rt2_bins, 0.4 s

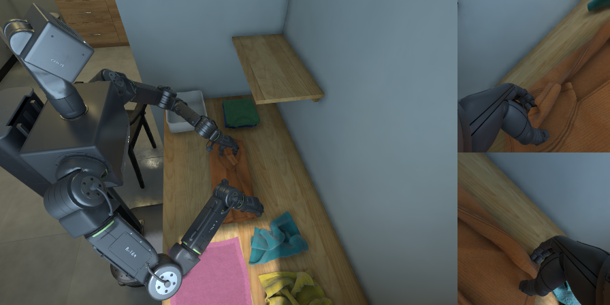R 530 -152 23, 0 0 -100, 100 0 0, 40, tips 13 13 105, 17 66 106, 4 66 105, -11 66 102, -23 68 92. L 491 137 27, 0 0 -100, -100 -1 0, 45, tips 13 -10 105, 18 -68 105, 4 -68 105, -11 -68 102, -23 -70 92. Base. Camera 371 -509 864, 12 61 -78, 99 -17 2

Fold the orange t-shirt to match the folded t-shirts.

0 108 129 129 128 128 128 128 128 128 128 128 128 128 128 128 128 128 128 128 128 128 128 108 129 130 128 128 128 112 128 128 128 128 128 128 128 128 128 128 128 128 128 128 128 128 128 128
